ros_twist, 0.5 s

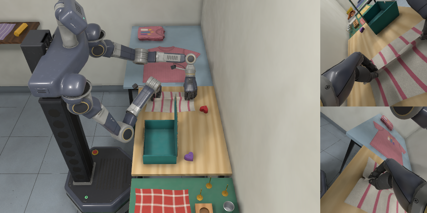R 377 173 34, 0 0 -100, 3 100 0, 0, tips 15 39 125, 22 49 125, 6 48 126, -12 47 122, -27 49 110. L 588 173 34, 0 0 -100, 4 100 0, 0, tips 15 -39 125, 22 -50 126, 5 -49 125, -12 -47 122, -28 -49 110. Base. Camera 427 -1057 1178, 0 71 -70, 100 -1 -1

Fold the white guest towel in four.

right_twist: {linear: {x: 0.003, y: 0.097, z: 0.145}, angular: {x: 0.00, y: 0.00, z: 0.00}}
right_gripper: {position: 0.000}
right_thumb: {thumb_x: 0.000, thumb_y: 0.000, thumb_z: 0.000}
right_index: {index_x: 0.000, index_y: 0.000, index_z: 0.000}
right_middle: {middle_x: 0.000, middle_y: 0.000, middle_z: 0.000}
right_ring: {ring_x: 0.000, ring_y: 0.000, ring_z: 0.000}
right_little: {little_x: 0.000, little_y: 0.000, little_z: 0.000}
left_twist: {linear: {x: 0.002, y: 0.096, z: 0.145}, angular: {x: 0.00, y: 0.00, z: 0.00}}
left_gripper: {position: 0.000}
left_thumb: {thumb_x: 0.000, thumb_y: 0.000, thumb_z: 0.000}
left_index: {index_x: 0.000, index_y: 0.000, index_z: 0.000}
left_middle: {middle_x: 0.000, middle_y: 0.000, middle_z: 0.000}
left_ring: {ring_x: 0.000, ring_y: 0.000, ring_z: 0.000}
left_little: {little_x: 0.000, little_y: 0.000, little_z: 0.000}
cmd_vel: {linear: {x: 0.000, y: 0.000}, angular: {z: 0.000}}
